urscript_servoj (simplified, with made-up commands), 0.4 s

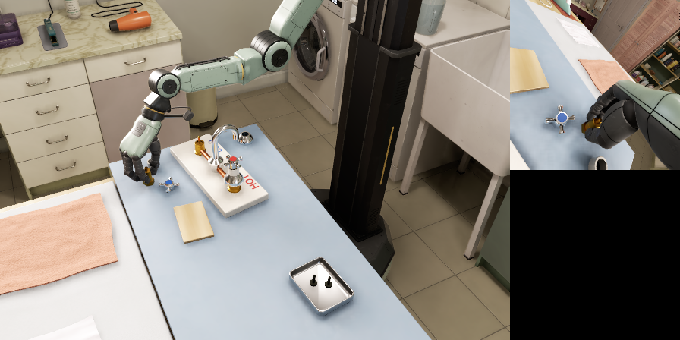R joints -4 32 63 14 -61 -23, 776 104 35, 0 0 -100, 92 39 0, 16, tips 19 35 149, 31 68 151, 8 72 150, -14 48 80. Torso joints 798. Base. Camera 1003 1190 957, -36 -67 -65, -88 47 0
servoj([-0.0619, 0.5613, 1.1079, 0.2364, -1.0638, -0.3934])
rq_move(220)
set_thumb([0.019, 0.035, 0.149])
set_index([0.031, 0.068, 0.151])
set_middle([0.008, 0.072, 0.150])
set_ring([-0.014, 0.048, 0.080])
set_torso([0.798])
set_base([0.000, 0.000, 0.0000])

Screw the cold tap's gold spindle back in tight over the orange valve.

servoj([-0.0596, 0.5585, 1.1168, 0.2425, -1.0729, -0.4038])
rq_move(255)
set_thumb([0.021, 0.052, 0.144])
set_index([0.030, 0.061, 0.147])
set_middle([0.007, 0.063, 0.146])
set_ring([-0.014, 0.049, 0.074])
set_base([0.000, 0.000, 0.0005])
